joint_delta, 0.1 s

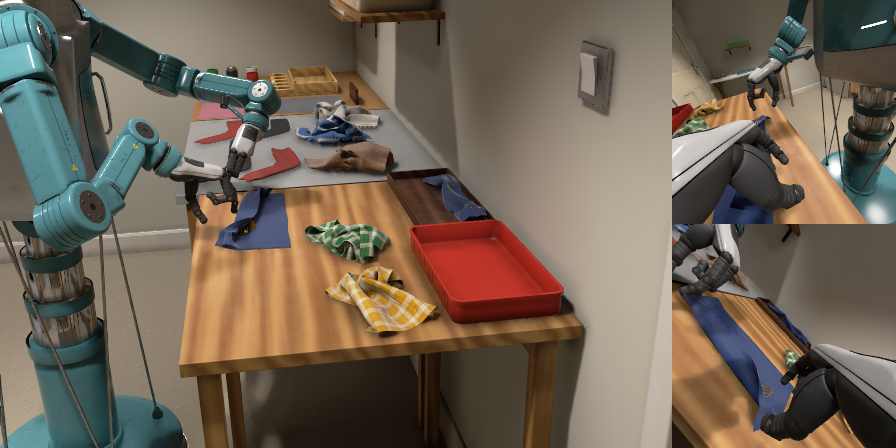R joints 18 34 -63 133 -19 -86 65, 361 -111 67, 21 -1 -98, 98 5 21, 32, tips 15 15 124, 15 80 125, 6 43 74. L joints 55 31 -63 74 102 -85 -52, 391 127 63, -47 3 -88, 8 100 0, 20, tips 15 -22 125, 15 -72 125, 6 -43 74. Torso joints 342. Base. Camera 338 -1583 603, 17 92 -37, 98 -19 -3

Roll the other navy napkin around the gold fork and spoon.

R478437489468406431544501t500499500i500500500m500500499 Lt500500500i499501500m500500500
